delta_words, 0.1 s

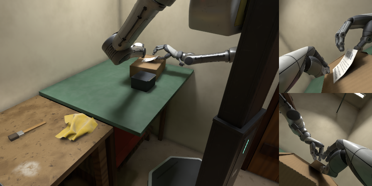R 124 418 1249, -81 50 31, -47 -87 18, 22, tips 15 30 134, 25 68 135, 7 68 135, -11 69 131. L 29 433 1284, 21 79 58, -27 62 -74, 0, tips 18 -46 134, 21 -56 136, 7 -48 71, -11 -45 63. Base. Camera 1350, 1 50 87, 100 -3 0

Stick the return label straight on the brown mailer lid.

R right 0 close 1t500501500i500500500r500500500 L right 10 near 4t502481492i501522491m500500501r500500501 B500500500
